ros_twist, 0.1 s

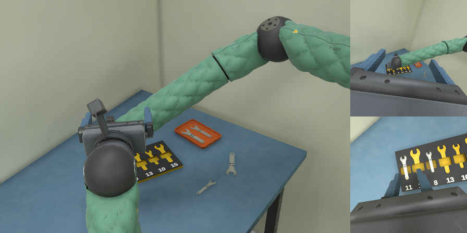R 981 -239 96, 50 -28 -82, -50 -87 0, 40. L 724 -21 486, 58 -80 -15, -81 -59 4, 110. Camera 211 553 1003, 45 -69 -56, -84 -54 -2

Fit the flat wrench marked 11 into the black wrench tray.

right_twist: {linear: {x: -0.087, y: -0.001, z: 0.107}, angular: {x: -0.02, y: -0.09, z: -0.03}}
right_gripper: {position: 0.040}
left_twist: {linear: {x: -0.004, y: -0.001, z: 0.002}, angular: {x: 0.00, y: 0.00, z: 0.00}}
left_gripper: {position: 0.110}
